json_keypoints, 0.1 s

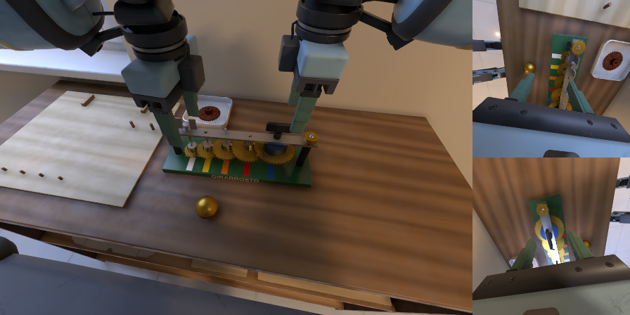R 500 -47 978, 0 0 -100, -100 -5 0, 63. L 450 141 967, 1 -1 -100, 100 -8 1, 66. Base. Head 9 52. Camera 220 12 1194, 60 10 -79, 16 -99 0
{"right": {"points": [499.6, -47.4, 1098.5, 541.2, -44.8, 978.5, 458.6, -48.8, 978.4]}, "left": {"points": [449.0, 141.9, 1087.2, 492.4, 137.4, 967.5, 407.2, 144.5, 966.9]}, "base": [0.0, 0.0, 0.000], "head": [0.163, 0.915]}

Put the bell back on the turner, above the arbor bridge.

{"right": {"points": [482.1, -91.6, 1116.5, 540.2, -88.2, 996.7, 424.8, -93.7, 996.3]}, "left": {"points": [410.4, 122.5, 1062.7, 453.2, 114.2, 943.0, 368.9, 128.8, 942.4]}, "base": [0.0, 0.2, 0.000], "head": [0.161, 0.915]}
